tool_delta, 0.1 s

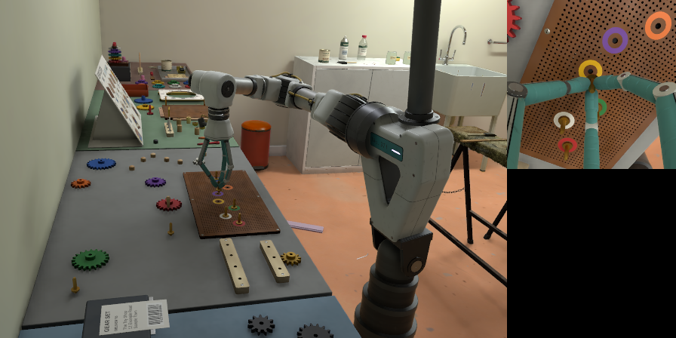R -70 557 1259, 3 100 1, 97 -4 23, 3, tips 0 -8 199, 8 4 199, -6 4 199. Base. Camera 625, 2 37 93, 100 -6 0

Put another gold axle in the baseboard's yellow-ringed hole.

R499501509503498500497t500506498i493496497m506495497 B500500500
